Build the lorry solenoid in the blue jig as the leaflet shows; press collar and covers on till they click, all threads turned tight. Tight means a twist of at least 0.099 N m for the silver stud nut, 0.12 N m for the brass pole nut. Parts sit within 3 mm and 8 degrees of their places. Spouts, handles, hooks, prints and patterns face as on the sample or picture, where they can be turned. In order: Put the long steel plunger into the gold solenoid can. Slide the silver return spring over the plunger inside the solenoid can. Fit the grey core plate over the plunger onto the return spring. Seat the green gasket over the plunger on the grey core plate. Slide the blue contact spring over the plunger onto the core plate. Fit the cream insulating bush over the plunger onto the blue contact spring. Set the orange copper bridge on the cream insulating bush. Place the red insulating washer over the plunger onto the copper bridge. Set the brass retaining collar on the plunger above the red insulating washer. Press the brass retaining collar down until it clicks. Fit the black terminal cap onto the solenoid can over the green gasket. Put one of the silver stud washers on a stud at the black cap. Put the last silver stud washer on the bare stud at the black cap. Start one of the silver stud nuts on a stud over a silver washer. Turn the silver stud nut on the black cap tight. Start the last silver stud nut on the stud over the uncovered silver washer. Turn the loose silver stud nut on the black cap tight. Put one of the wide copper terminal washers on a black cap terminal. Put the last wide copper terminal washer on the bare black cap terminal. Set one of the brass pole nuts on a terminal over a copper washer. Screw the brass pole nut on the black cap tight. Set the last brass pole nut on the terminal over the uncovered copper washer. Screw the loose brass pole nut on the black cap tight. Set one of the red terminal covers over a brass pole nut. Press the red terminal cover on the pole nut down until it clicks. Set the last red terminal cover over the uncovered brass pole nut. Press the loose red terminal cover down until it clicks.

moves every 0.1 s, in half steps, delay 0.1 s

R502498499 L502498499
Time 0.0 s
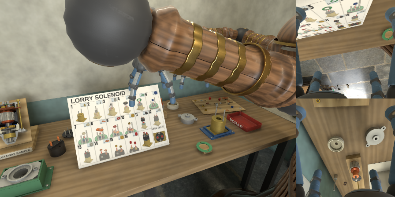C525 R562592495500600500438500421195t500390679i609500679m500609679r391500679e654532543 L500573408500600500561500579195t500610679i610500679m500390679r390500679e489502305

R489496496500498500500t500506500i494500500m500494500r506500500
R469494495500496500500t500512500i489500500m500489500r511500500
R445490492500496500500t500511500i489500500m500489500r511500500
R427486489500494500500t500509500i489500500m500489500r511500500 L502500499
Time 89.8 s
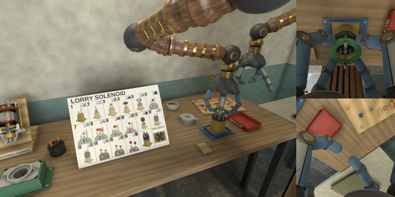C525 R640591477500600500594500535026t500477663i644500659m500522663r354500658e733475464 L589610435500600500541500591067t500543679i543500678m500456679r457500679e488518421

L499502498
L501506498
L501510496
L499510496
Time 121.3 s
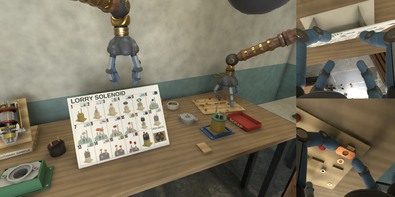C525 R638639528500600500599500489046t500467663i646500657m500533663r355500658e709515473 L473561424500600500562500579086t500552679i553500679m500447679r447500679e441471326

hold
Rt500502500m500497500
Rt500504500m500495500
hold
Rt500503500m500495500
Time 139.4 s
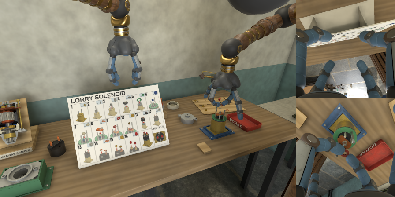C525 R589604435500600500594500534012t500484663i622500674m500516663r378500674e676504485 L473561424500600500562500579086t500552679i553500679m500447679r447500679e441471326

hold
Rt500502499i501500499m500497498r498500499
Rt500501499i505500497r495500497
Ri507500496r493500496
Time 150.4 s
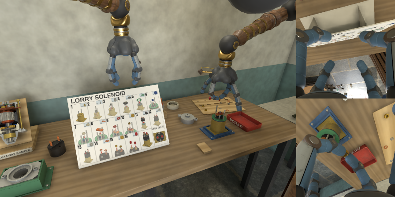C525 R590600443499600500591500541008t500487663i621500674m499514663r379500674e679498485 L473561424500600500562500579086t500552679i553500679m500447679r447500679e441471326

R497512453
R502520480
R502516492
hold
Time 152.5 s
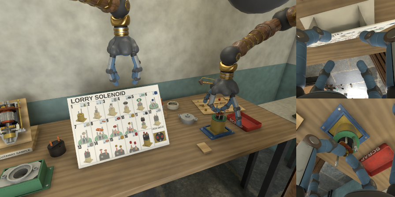C525 R589612435500600500594500534008t500487663i621500674m499514662r379500674e674507484 L473561424500600500562500579086t500552679i553500679m500447679r447500679e441471326

R502506499
R502506499
R502504499
hold
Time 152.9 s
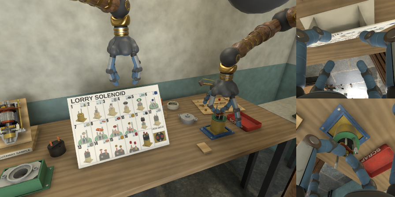C525 R589613435500600500594500534008t500487663i621500674m499514662r379500674e674508484 L473561424500600500562500579086t500552679i553500679m500447679r447500679e441471326

hold
R502500499t500502499m500498499
Rt500500499m500499500
Rt500499500m500501500
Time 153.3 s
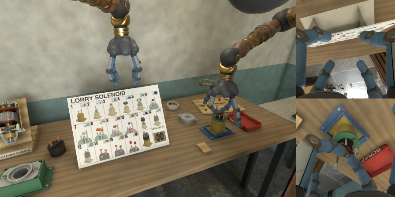C525 R589613435500600500594500534008t500487663i621500674m499515663r379500674e674508484 L473561424500600500562500579086t500552679i553500679m500447679r447500679e441471326

Rt500498500m500501499
Rt500498500m500502499
Rt500497500m500503500
Rm500503500
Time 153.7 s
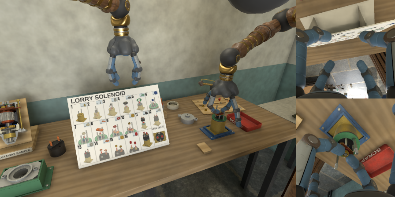C525 R589613435500600500594500534013t500484663i621500674m499517662r379500674e674508484 L473561424500600500562500579086t500552679i553500679m500447679r447500679e441471326

Rt500498500i502500499m500502500r498500499
R502496499i513500493r487500492
R502492499i516500490r482500489
R502492499t500505500i522500484m501496501r478500484
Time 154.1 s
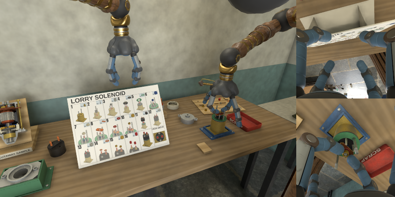C525 R589613435500600500594500534017t500482663i630500669m499518662r369500669e674508484 L473561424500600500562500579086t500552679i553500679m500447679r447500679e441471326

hold
R502498499t500505500i510500492m501495500
Rt500505500m500494500
Rt500505500m500494500
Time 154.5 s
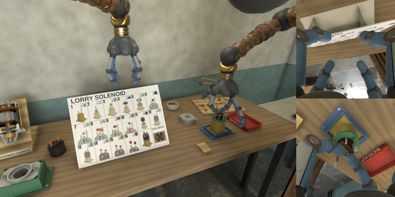C525 R589612435500600500594500534006t500488663i646500657m500514663r354500657e674508484 L473561424500600500562500579086t500552679i553500679m500447679r447500679e441471326

Rt500501499m500499499
Rt500508492i496500503m500487488r502500502
Rt500515485i494500505m500476477r505500504
Rt500521480i492500506m500469469r508500506
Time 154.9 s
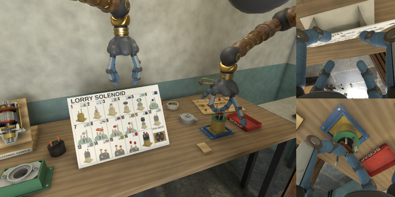C525 R589612435500600500594500534006t500488663i643500660m500514663r356500659e674508484 L473561424500600500562500579086t500552679i553500679m500447679r447500679e441471326

Ri492500506r508500506
Ri492500506m500468469r508500506
Ri492500505r508500505
R502502499i492500505r508500505
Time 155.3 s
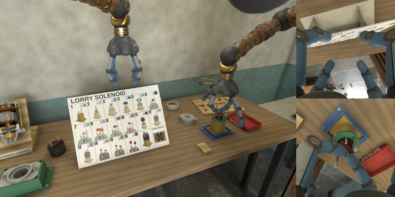C525 R589612435500600500594500534006t500488663i634500666m500514663r366500666e674508484 L473561424500600500562500579086t500552679i553500679m500447679r447500679e441471326

R502506499i492500505r508500505
R502510499
R502512499i494500504r505500503
R504516499i493500504r505500503
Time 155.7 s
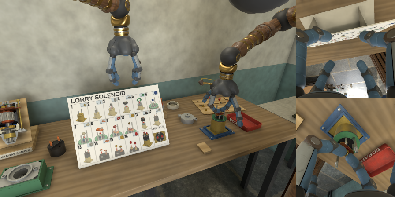C525 R589612434500600500594500534006t500488663i626500671m500514663r373500670e674508484 L473561423500600500562500579086t500552679i553500679m500447679r447500679e441471326

R504520499i493500504r505500503
R502522499i493500504r505500503
R502526499i494500503m500468470r505500503
Rr505500503
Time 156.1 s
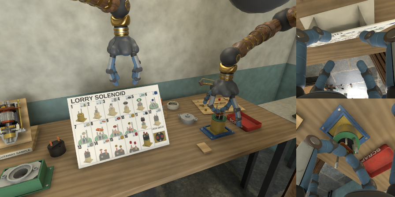C525 R589613434500600500594500534007t500488662i618500676m500514662r379500674e674508484 L473561423500600500562500579086t500552679i553500679m500447679r447500679e441471327

R504526499t500521482m500468471r505500503
hold
hold
R504516499500502500500e501516496
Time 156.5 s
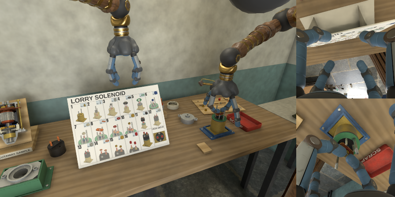C525 R589613434500600500594500535007t500489661i616500677m500515662r384500677e674508484 L473561423500600500562500579086t500552679i553500679m500447679r447500679e441471327

R504510499e501510498
R504504499e501506498
R504498499t500516487m500474479
Rt500506496m500490494
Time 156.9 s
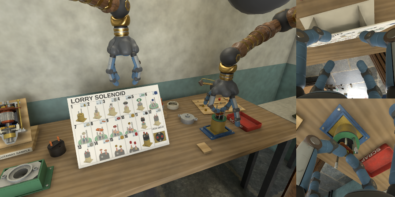C525 R589613435500600500594500534006t500489663i616500677m500514663r384500677e675509484 L473561424500600500562500579086t500552679i553500679m500447679r447500679e441471326

R502500499t500499499m500500499
Rm500502499
Rt500498499m500503499
Rt500497500m500504500
Rt500493500i514500493m500505500r487500493
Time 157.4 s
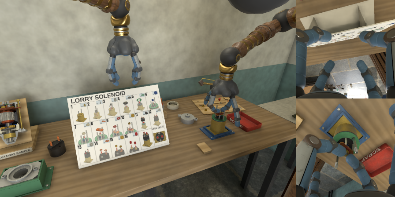C525 R589613435500600500594500534010t500486662i616500677m500516662r384500677e675509484 L473561424500600500562500579086t500552679i553500679m500447679r447500679e441471326

Rt500494501i517500491m500504501r483500491
Ri517500490r483500490
Rt500498501i516500489r484500489
Ri514500490r486500490 L499498498
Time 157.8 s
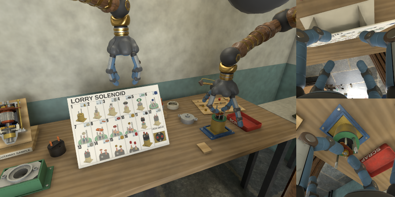C525 R589613435500600500594500534020t500481663i635500666m500520663r365500666e675509484 L473561424500600500562500579086t500552679i553500679m500447679r447500679e441471326

Ri511500492r489500492 L483500493
R502496499 L462502487501500502500
R502482499i502500498r498500498 L439506480
R502464499r499500499 L418508474
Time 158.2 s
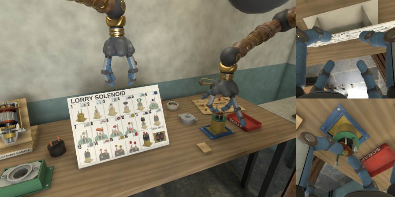C525 R589611435500600500594500534020t500480663i644500659m500520663r356500659e675508484 L465562421500600500562500579086t500552679i553500679m500447679r447500679e442471321

R505442506i503500498 L399510469
R510426517500504500500t500498500m500502500r496500497 L387510465
R523438542500524500500i502500498 L383510464
R535462566500546500500m500502500r498500498 L383510464
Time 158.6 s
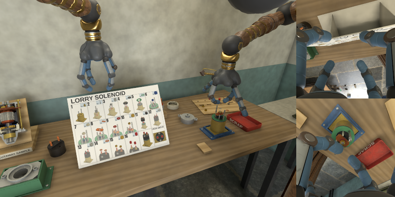C525 R591598439500600500596500527023t500479663i646500658m500521663r355500658e681499485 L440565414500600500562500579086t500552679i553500679m500447679r447500679e443473312

R543482581498558499500 L383510466
R545492584498560499500 L383512466e500522494
R542498585501560498500 L383518466e499526498
R541502583502558499500 L385526465e496532507
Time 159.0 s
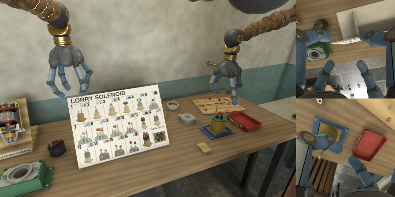C525 R600595457500600499598500482024t500478663i646500658m500522663r353500657e698498481 L414568407500600500562500579086t500552679i553500679m500447679r447500679e444477308

R539506582502558501500 L393546467
R541514583500560500500 L404568472
R541522581500560500500e539528480 L425588478
R540532576502558499500 L448604485
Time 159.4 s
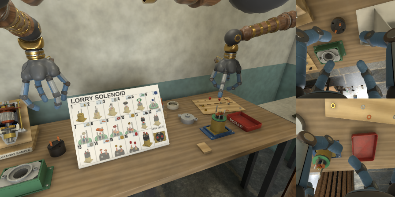C525 R608598476500600499580500440025t500478663i646500658m500522663r353500657e709501477 L393582400501600500562499579086t500552679i553500679m500447679r447500679e443487311

R536546569502558499500 L473616492
R531560559502556501500 L488618497
R526580547502546501500 L499606502
R520594537502532501500 L504588501
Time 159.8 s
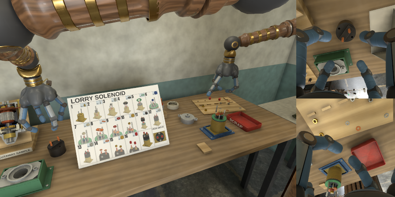C525 R615612489500600499550499413025t500478663i646500658m500522663r353500657e713511473 L388607399500600500562500579086t500552679i553500679m500447679r447500679e443502317

R512594522502516501500 L504564501
R506586508 L506542502
R502566501 L504518501
R502544499 L502504499500500500500
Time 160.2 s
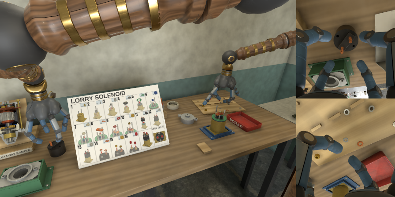C525 R616630493500600499543499410025t500478663i646500658m500522663r353500657e711521471 L388618400500600500562500579086t500552679i553500679m500447679r447500679e444508319

R503520497
hold
R502498499
hold
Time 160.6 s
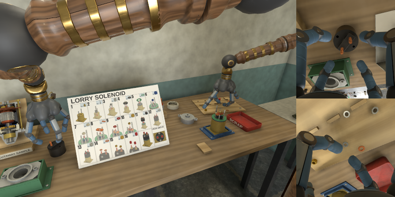C525 R616633493500600500543500410025t500478663i646500658m500522663r353500657e711522470 L388618400500600500562500579086t500552679i553500679m500447679r447500679e444508319

L502498499
L502510499
L502524499
L504536499
L502540499
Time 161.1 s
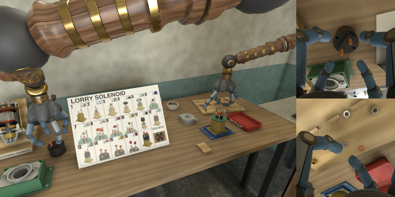C525 R616633493500600500544500410025t500478663i646500658m500522663r353500657e711522470 L388622400500600500562500579086t500552679i553500679m500447679r447500679e444511321

L502540499
L502536499
L504528499
L502516499
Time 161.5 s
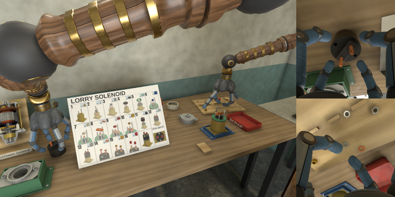C525 R616633493500600500544500410025t500478663i646500658m500522663r353500657e711522470 L388631400500600500562500579086t500552679i553500679m500447679r447500679e445516324

L502510499
L502504499
L502500499
Lt500497500i498500500m500502500r502500500
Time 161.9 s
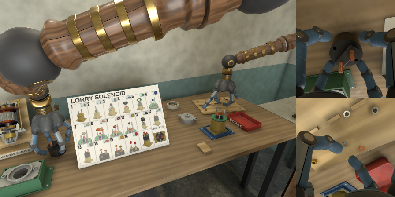C525 R616633493500600500544500410025t500478663i646500658m500522663r353500657e711522470 L388633400500600500562500579086t500552679i553500679m500447679r447500679e445517324

Lt500495500i495500500m500504500r505500500
Lt500495500m500504500
Lt500495500i495500500m500504500r505500500
Lt500495500i495500500m500504500r505500500
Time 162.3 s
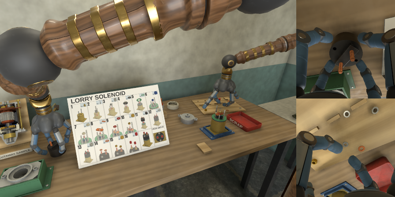C525 R616633493500600500544500410025t500478663i646500658m500522663r353500657e711522470 L388633400500600500562500579076t500547679i548500679m500451679r452500679e445517324

Lt500495500i495500500m500504500r505500500
Lt500495500i495500500m500504500r505500500
Lt500500499i495500500m500504500r501500500
Lt500501500i499501500m500504500r499500500
Lt500495499i496501499m500504499r506500499
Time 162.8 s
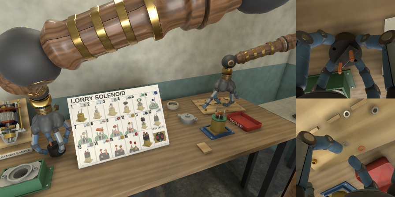C525 R616633493500600500544500410025t500478663i646500658m500522663r353500657e711522470 L388633400500600500562500579069t500544679i543500679m500456679r455500679e445517324

Lt500488496i488500495m500511496r515500495
Lt500483494i480499492m500519493r523500492
Lt500483493i478500491m500521492r523501491
L502490499
L502484499m499521492
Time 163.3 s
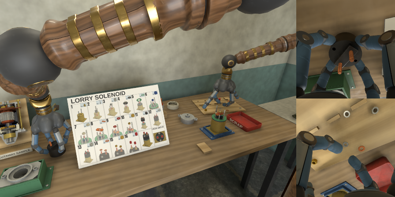C525 R616633493500600500544500410025t500478663i646500658m500522663r353500657e711522470 L388633400500600500562500579065t500541678i542500678m500457678r457499679e445516324

L502476499
L504470499
L502462499
L501462498
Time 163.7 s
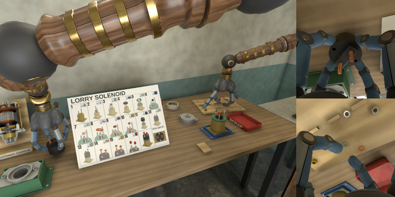C525 R616633493500600500544500410025t500478663i646500658m500522663r353500657e711522470 L388627400500600500562500579065t500541678i542499678m500457678r457499679e444513322

L502474499
hold
hold
hold
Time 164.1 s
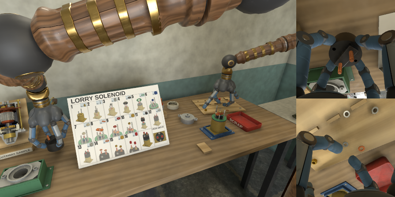C525 R616633493500600500544500410025t500478663i646500658m500522663r353500657e711522470 L388625399500600500562500579065t500541678i542499678m500457678r457499679e444511321

L502474501
L502450499
L502424499e495470488
L502406499e494458486
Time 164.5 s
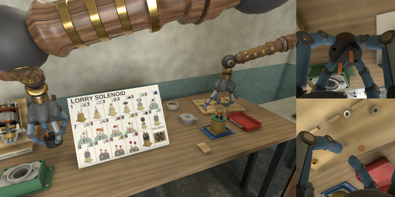C525 R616633493500600500544500410025t500478663i646500658m500522663r353500657e711522470 L388616400500600500562500579065t500541678i542499678m500457678r457499679e443507319

L502384499
L502372499
L502368499
L506368500
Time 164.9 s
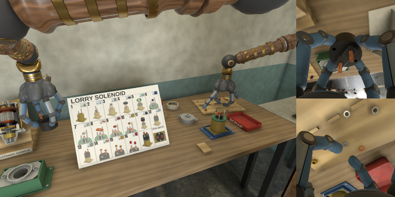C525 R616633493500600500544500410025t500478663i646500658m500522663r353500657e711522470 L388590400499600500562500579065t500541678i542499678m500457678r457499679e442491313

L516370501499506498500
L533376501499510498500t500485494m500521491r522502491
L562392503501512498500
L590414505500512500500
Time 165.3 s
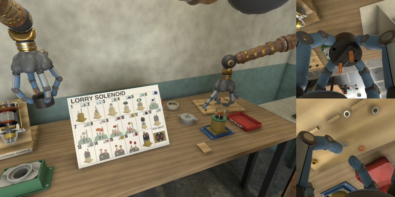C525 R616633493500600500544500410025t500478663i646500658m500522663r353500657e711522470 L395564400500600500567500575064t500541678i542500678m500457678r457500679e444476308

L611450505500512500500
L625480507499512498500e508486479
L631502509499512498500e504500487
L630512511501514498500
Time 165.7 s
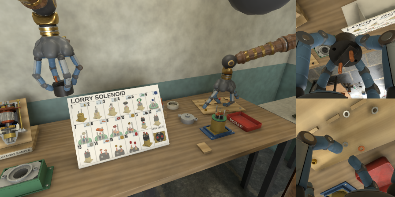C525 R616633493500600500543500410025t500478663i646500658m500522663r353500657e711523470 L421558402499600500573501568064t500541678i542500678m500457678r457500679e446470302

L628516510501514496500
L631518509501512496500
L631518509501512498500
L631518509501512498500
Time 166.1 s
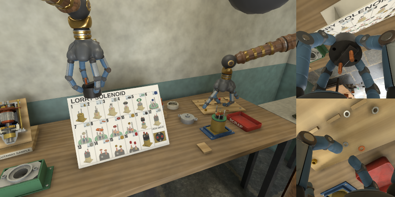C525 R616633493500600500544500410025t500478663i646500658m500522663r353500657e710522470 L448562404499600500579501561064t500541678i542500678m500457678r457500679e446470302

L631518509499512498500
L630516511499512498500
L629516514501512498500e483522558
L629516514501512498500
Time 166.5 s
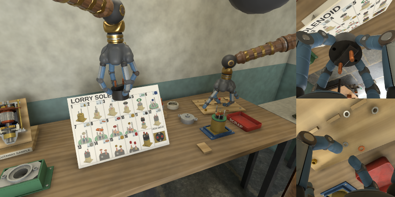C525 R616633493500600500544500410025t500478663i646500658m500522663r353500657e710522470 L476567407499600500585501553064t500541678i542500678m500457678r457500679e443472311

L629516516501512498500
L627516520501514498500
L626516524501514498500
L626516526501512498500
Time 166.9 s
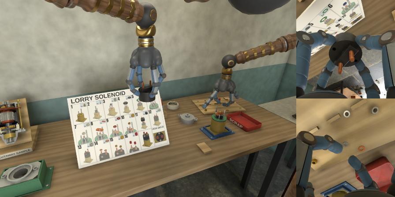C525 R616633493500600500544500410025t500478663i646500658m500522663r353500657e710522470 L504571411499600500589500545064t500541678i542500678m500457678r457500679e440477332

L627516528499512498500e506542643
L626516532501512498500
L624518532500512500500m499521492r523503491
L625518530500512500500
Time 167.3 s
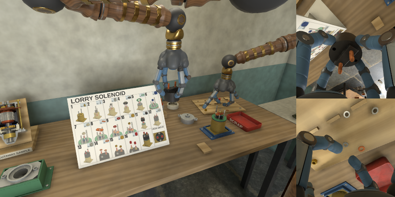C525 R616633493500600500544500410025t500478663i646500658m500522663r353500657e710522470 L531575418500600500593501537064t500541678i542500678m500457678r457500679e444485365

L624516532501512498500
L624514532501514498500
L622516531501514498500e582542634
L622516531502512499500e588546621
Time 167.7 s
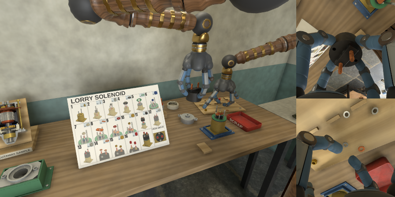C525 R616633493500600500544500410025t500478663i646500658m500522663r353500657e710522470 L558579426499600499596501527064t500541679i541500678m500457678r457500679e460493398

L620518531502512499500e596536613
L617522528501512498500e598528601
L602526523501510498500e588532578
L582526520502508499500
